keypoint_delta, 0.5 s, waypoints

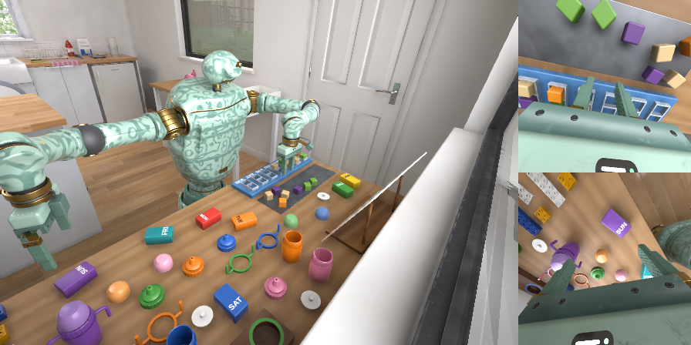R -424 428 389, 1 100 0, -35 0 94, 110. L 141 539 933, 0 100 1, -68 1 -73, 37. Base. Camera 1411, 2 51 86, 100 -4 0

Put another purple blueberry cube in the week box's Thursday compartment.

R500500500500500500500500500 L541517425501500499501500498 B500500500
